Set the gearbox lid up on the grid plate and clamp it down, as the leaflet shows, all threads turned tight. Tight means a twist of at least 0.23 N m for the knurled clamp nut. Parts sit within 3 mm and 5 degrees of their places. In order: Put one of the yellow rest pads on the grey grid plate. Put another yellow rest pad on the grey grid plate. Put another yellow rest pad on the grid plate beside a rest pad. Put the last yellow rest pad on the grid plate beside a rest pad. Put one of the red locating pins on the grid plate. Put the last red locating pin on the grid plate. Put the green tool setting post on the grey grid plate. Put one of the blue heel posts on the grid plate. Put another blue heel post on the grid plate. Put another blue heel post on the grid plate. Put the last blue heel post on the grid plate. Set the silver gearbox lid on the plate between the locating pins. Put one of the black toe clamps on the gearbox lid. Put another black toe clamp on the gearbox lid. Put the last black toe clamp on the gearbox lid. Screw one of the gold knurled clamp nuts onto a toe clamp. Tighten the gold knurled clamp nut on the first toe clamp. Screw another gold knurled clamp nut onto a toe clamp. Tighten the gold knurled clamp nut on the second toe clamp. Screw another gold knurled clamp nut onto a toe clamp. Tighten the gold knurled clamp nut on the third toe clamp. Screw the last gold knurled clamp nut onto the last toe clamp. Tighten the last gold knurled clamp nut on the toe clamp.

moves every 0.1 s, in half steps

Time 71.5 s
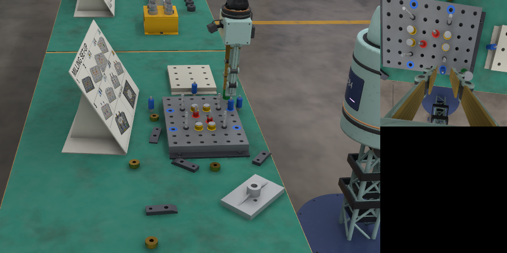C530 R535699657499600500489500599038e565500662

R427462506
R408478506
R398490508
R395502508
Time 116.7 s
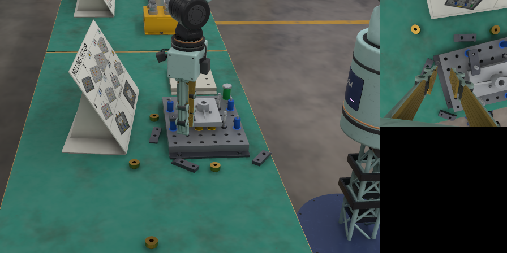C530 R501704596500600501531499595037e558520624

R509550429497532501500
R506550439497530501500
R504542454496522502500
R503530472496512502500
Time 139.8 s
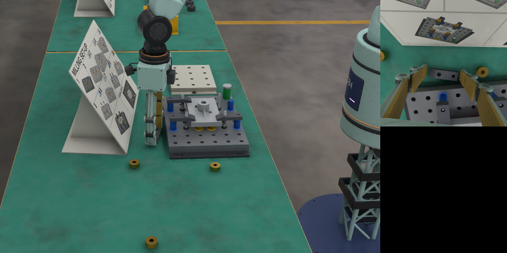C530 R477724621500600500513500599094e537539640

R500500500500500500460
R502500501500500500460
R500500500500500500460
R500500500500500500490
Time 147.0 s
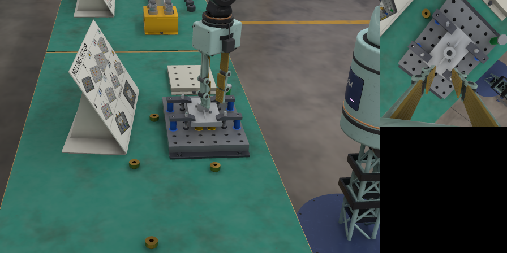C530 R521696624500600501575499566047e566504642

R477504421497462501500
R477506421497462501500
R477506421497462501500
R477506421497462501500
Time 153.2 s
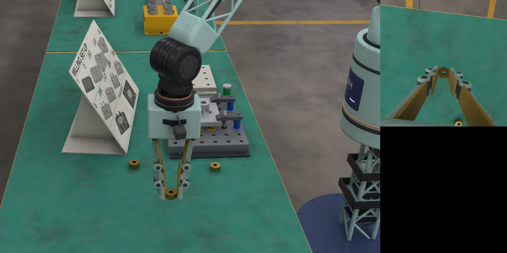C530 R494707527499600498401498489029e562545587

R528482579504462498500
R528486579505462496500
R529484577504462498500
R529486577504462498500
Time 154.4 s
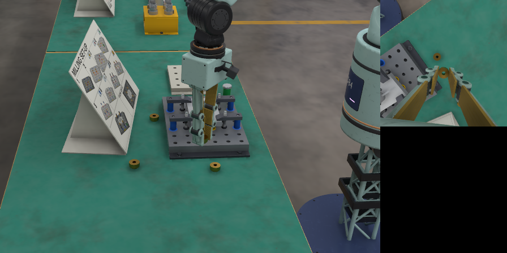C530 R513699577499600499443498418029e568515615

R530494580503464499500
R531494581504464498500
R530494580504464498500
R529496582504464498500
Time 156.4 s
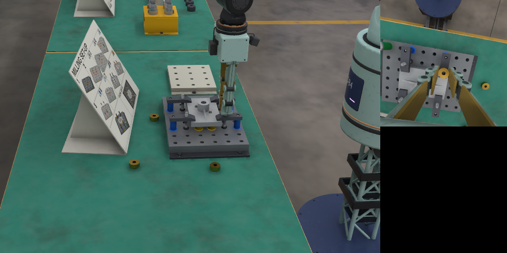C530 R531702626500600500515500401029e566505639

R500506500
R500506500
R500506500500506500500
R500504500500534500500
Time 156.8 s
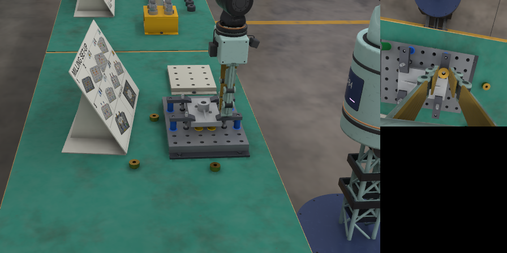C530 R531703626500600500513500401029e565506639

R500504500500564500500
R500504500500578500500
R500504500500580500500
R500504500500580500500
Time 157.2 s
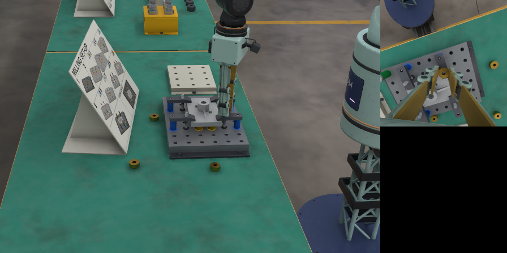C530 R531703626500600500459500409029e565506639

R500504500500580500500
R500504500500580500500
R500504500500580500500
R498504499500580500500
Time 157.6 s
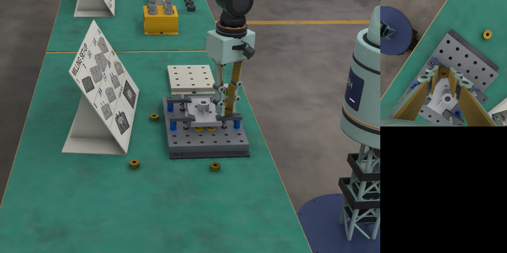C530 R532703626500600500414500449029e565506639

R498504499500578500500
R498504499498578499500
R498504499500580500500
R498504499500580500500
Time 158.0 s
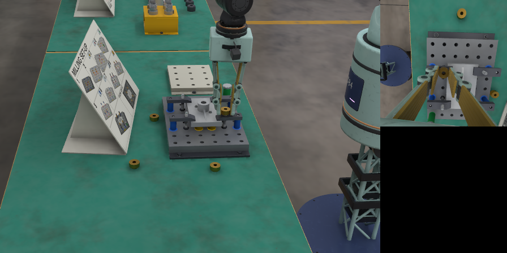C530 R532703626500600500400500508029e565506639

R499504497500580500500
R498502499497580501500
R498502499500580500500
R498502499500580500500
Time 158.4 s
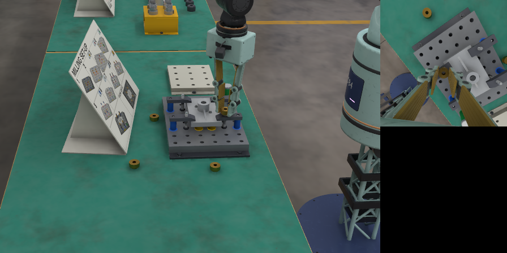C530 R532703626500600500423500563029e565506639

R498502499500580500500
R498502499499578502500
R498502499500580500500
R498502499500580500500
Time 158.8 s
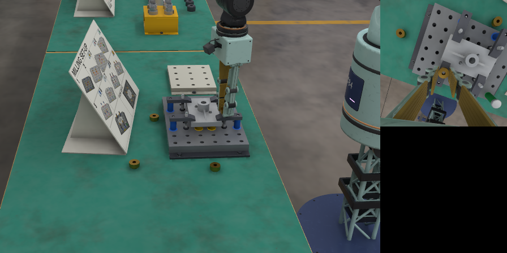C530 R532703626500600500473500596029e565506639

R498502499500580500500
R498502499499580502500
R498502499500580500500
R498502499500580500500
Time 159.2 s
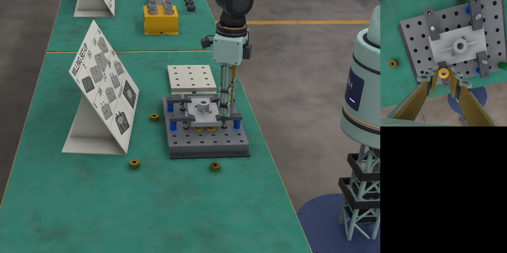C530 R532703626500600500534500594029e565506639

R498502499499580502500
R498502499500580500500
R498502499500580500500
R497502501500580500500
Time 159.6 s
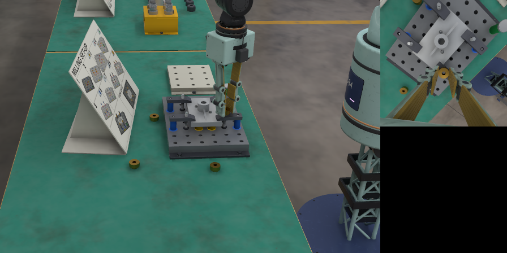C530 R532703625500600500582500557029e565506639

R497502501500578500500
R500502500499578502500
R500502500500580500500
R500502500502580501500
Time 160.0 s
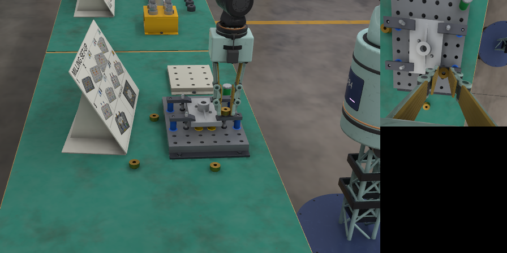C530 R532703625500600500600500500029e565506639

R500502500500578500500
R500502500498580499500
R499502502500580500500
R500502500500578500500
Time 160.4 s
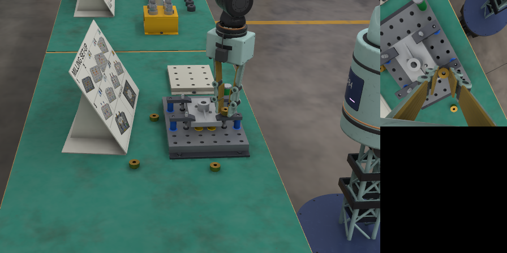C530 R532703626500600500581500442029e565506639

R500502500500568500500
R500502500500538500500
hold
hold
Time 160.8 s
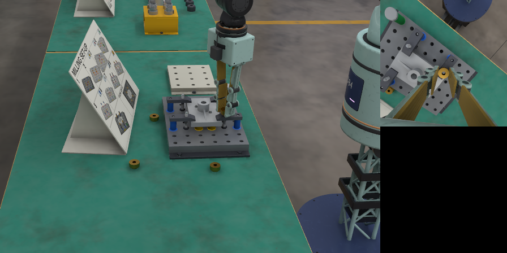C530 R532703626500600500558500419029e565506639

R500502500500500500510
R500502500500500500509
hold
R500502500
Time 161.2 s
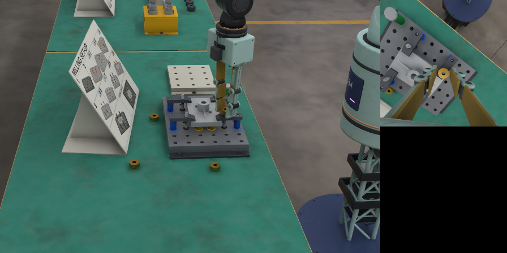C530 R531704626500600500558500419038e564506639

R500500500500488500500
R500500500500458500500
R500500500500432500500
R500500500500422500500
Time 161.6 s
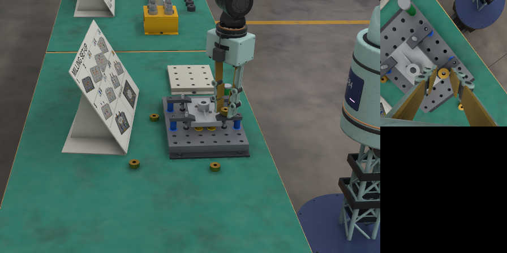C530 R532704626500600500579500439038e564507639

R500500500500422500500
R500500500500422500500
R500500500500422500500
R500498500500422500500
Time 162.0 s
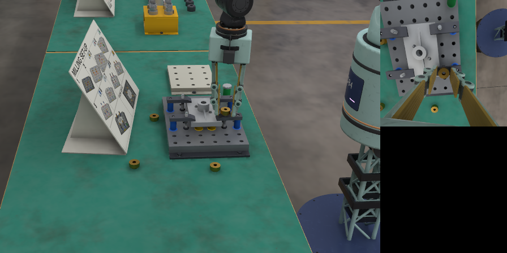C530 R531704626500600500600500496038e564507639

R500498500500422500500
R500500500500422500500
R500500500500422500500
R500500500500422500500
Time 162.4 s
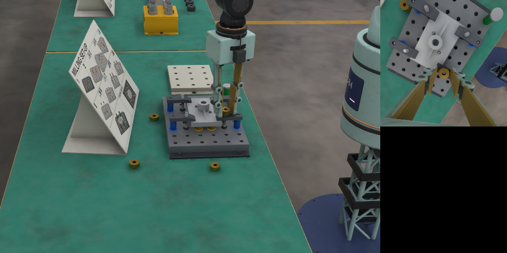C530 R531703625500600500584500555038e565506639

R500500500500422500500
R500500500500422500500
R500500500500422500500
R500500500500420500500
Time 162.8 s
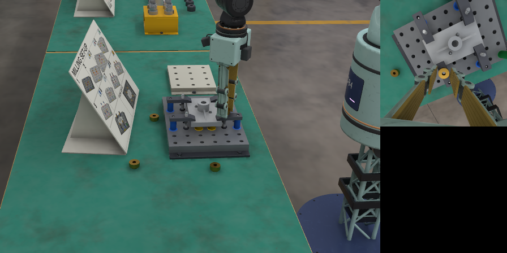C530 R532703625500600500537500593038e565506639

R500500500500422500500
R500498500500422500500
R500498500500422500500
R500500500500422500500
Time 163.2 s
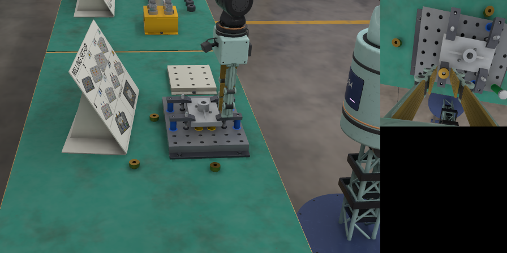C530 R532703625500600500477500597038e565506639

R500500500500422500500
R500500500500422500500
R500500500500422500500
R500500500500422500500
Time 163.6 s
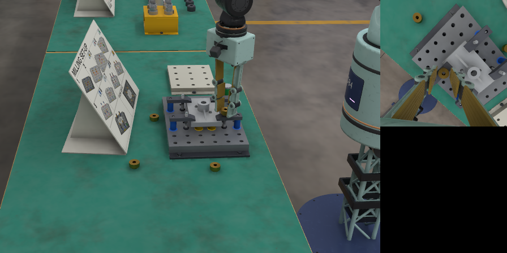C530 R532703625500600500425500566038e565506639

R500500500500420500500
R500500500500422500500
R500500500500422500500
R500498500499422502500
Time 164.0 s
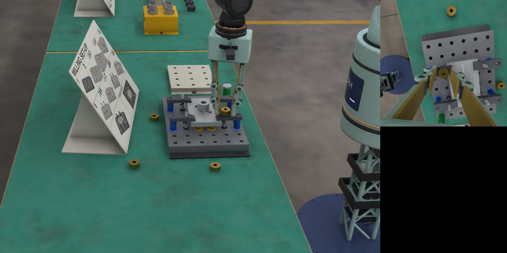C530 R532703625501600500401501511038e565506639

R500498500499422502500
R499500502500422500500
R500500500500422500500
R500500500500422500500
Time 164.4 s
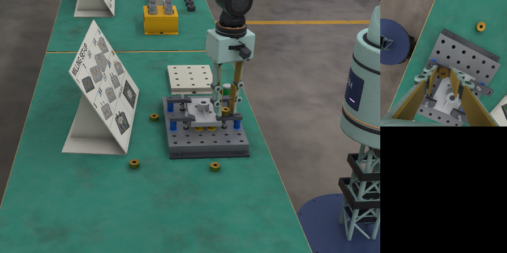C530 R531703626500600500412500452038e565506639

R500500500500422500500
R500500500500422500500
R500500500500422500500
R500498500500422500500
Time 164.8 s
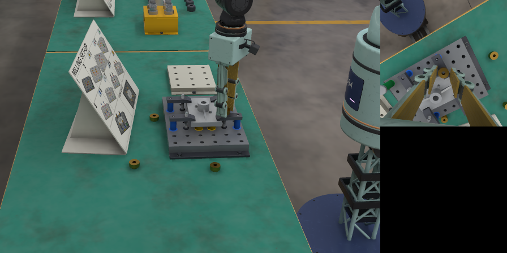C530 R532703626500600500456500410038e565506639

R500500500500422500500
R500500500500422500500
R500500500500436500500
R500500500500468500500
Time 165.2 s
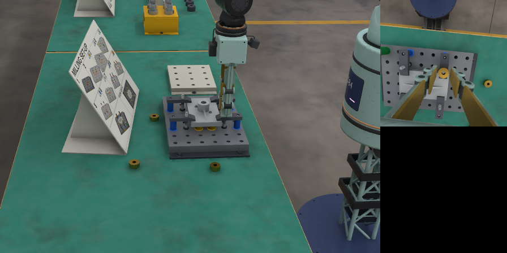C530 R531703626500600500512500401038e565506639

hold
hold
R500500500500502500462
hold
hold
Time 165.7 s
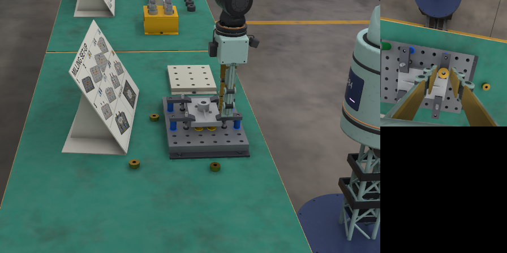C530 R532703626500600500514500401038e565506639

hold
hold
hold
R500500500499516502500
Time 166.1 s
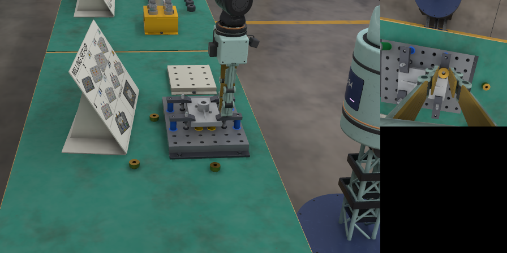C530 R532703626500600500514500401028e565506639

R500500500499548502500
R500500500500570500500
R498500499499576497500
R500500500498578499500
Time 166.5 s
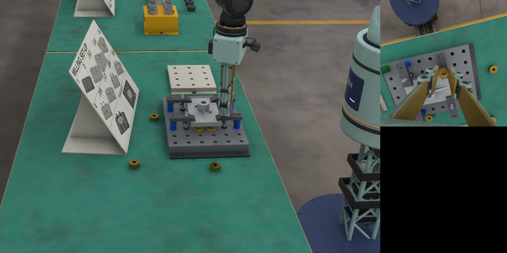C530 R532703626501600500467500405028e565506639

R500500500501578503500
R500500500502578501500
R498500499498578499500
R500500500497578498500
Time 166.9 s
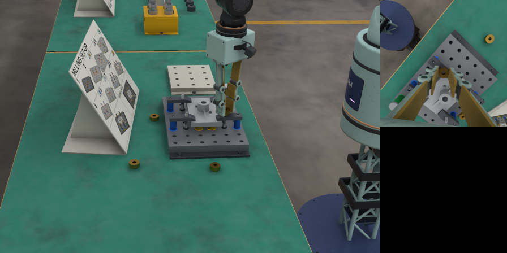C530 R532703626501600499419500441028e565506640

R500500500503580502500
R498500499503578502500
R499500497498578499500
R498500499496580500500
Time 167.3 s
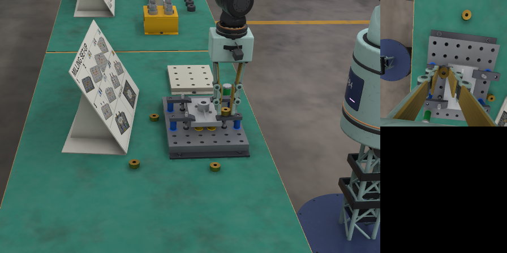C530 R532703626500600501400500491028e565506639

R500500500502580501500
R498500499502578501500
R498500499497578501500
R498500499497580501500
